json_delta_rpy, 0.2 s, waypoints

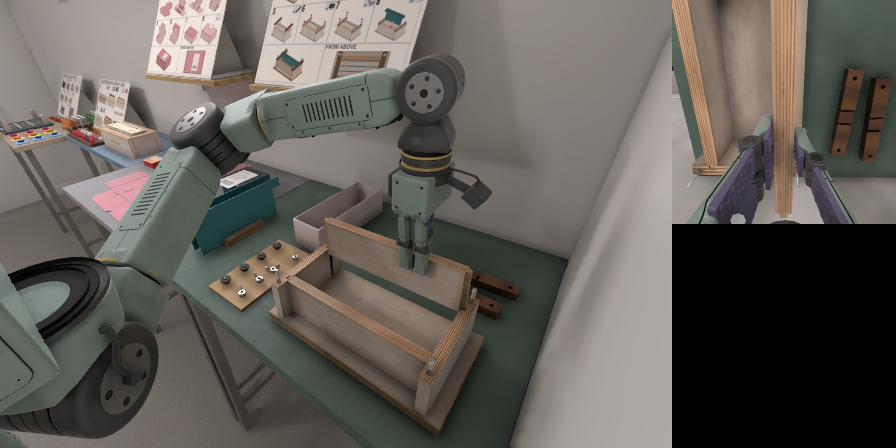R 625 -194 161, -1 -3 -100, 100 -1 0, 17. Base. Camera 252 -349 478, 64 55 -54, 62 -78 -5

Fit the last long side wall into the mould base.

{"arm": {"position": {"x": -0.4, "y": -0.9, "z": -5.0}, "rotation": {"roll": 0.7, "pitch": 0.2, "yaw": 0.0}, "grip": 0.00}, "base": {"forward": 0.0, "left": 0.1, "turn_left": 0.0}}
